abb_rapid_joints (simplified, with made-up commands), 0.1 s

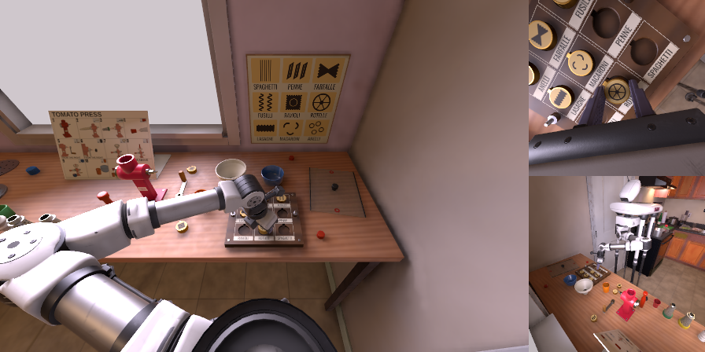R joints -75 97 97 137 96 67 -22, 607 1 51, 19 -17 -97, -67 -74 0, 37. Torso joints 673. Base. Head 0 43. Camera 253 0 609, 73 0 -68, 0 -100 0
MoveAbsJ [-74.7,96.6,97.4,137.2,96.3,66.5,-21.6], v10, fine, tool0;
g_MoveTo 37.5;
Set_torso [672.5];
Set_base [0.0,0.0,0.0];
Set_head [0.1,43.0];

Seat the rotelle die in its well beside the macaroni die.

MoveAbsJ [-74.5,96.0,98.8,137.0,97.8,66.0,-21.9], v60, fine, tool0;
g_MoveTo 27.5;
Set_head [-0.1,42.9];
